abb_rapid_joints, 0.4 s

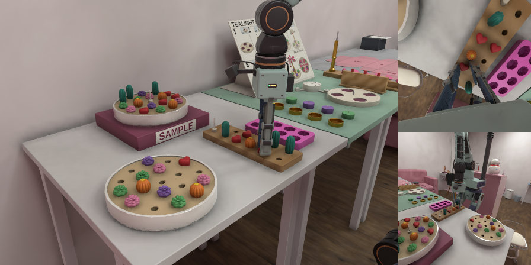R joints -10 37 20 118 -25 29 3, 405 194 42, -1 0 -100, 71 -70 -1, 31. Torso joints 333. Camera 3 754 377, 68 -60 -41, -67 -74 -2
MoveAbsJ [-10.1,37.4,20.2,118.0,-24.9,29.0,3.3], vmax, fine, tool0;
g_MoveTo 30.5;
Set_torso [333.0];

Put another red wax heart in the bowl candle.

MoveAbsJ [-10.7,37.1,19.7,118.4,-25.3,28.4,3.9], vmax, fine, tool0;
g_MoveTo 19.5;
